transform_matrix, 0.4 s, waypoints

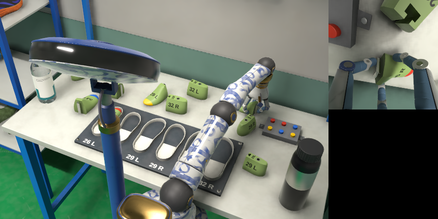R 709 -100 26, 9 7 -99, 19 98 8, 48, tips 0 -25 144, 33 13 146, -33 13 146. Base. Camera -667 -290 1156, 69 32 -65, 43 -90 1
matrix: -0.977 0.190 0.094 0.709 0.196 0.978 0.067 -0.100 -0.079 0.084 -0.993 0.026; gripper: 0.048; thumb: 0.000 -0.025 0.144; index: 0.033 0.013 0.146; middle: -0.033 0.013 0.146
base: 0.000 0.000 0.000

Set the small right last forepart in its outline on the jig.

matrix: -0.945 0.312 0.099 0.678 0.318 0.946 0.056 -0.060 -0.076 0.084 -0.994 0.092; gripper: 0.033; thumb: 0.000 -0.021 0.142; index: 0.012 0.007 0.139; middle: -0.012 0.008 0.139
